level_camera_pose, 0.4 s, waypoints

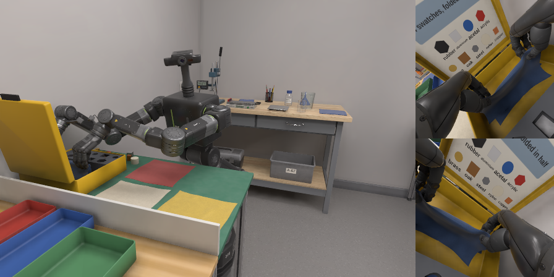R -677 432 1077, -2 100 -7, -32 -7 -95, 1, tips 16 44 122, 21 58 125, 5 60 124, -13 56 122, -27 57 109. L -522 432 1024, -15 99 3, 59 7 80, 0, tips 15 -38 125, 21 -53 126, 4 -52 126, -13 -47 121, -27 -49 109. Base. Camera 1307, 1 29 96, 100 -2 0
R331608519498600493468493405001t500500500i500500500m500500500r500500500l500500500 L370608506485599503559507580000t500500500i500500500m500500500r500500500l500500500 B500500500

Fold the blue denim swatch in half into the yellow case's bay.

R330611516498600493468493405000t501512495i499489496m500497499 L368611503485599503559507580000t502476491i499515494m501507497r500499500
